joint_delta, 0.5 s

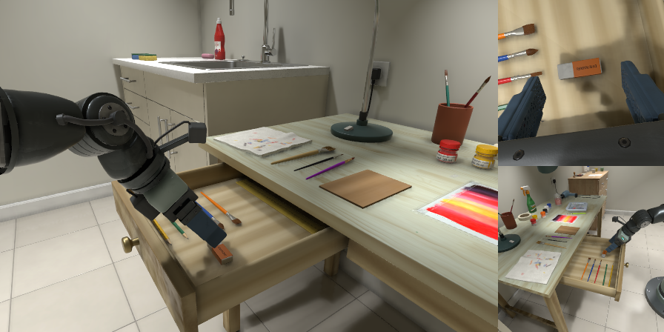R joints 66 80 23 20 -20 -49 -145, 265 -613 77, -2 -58 -81, -100 3 0, 80. Camera -124 -437 345, 77 -52 -37, -56 -83 1

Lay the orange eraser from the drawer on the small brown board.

R503477509509493523509500
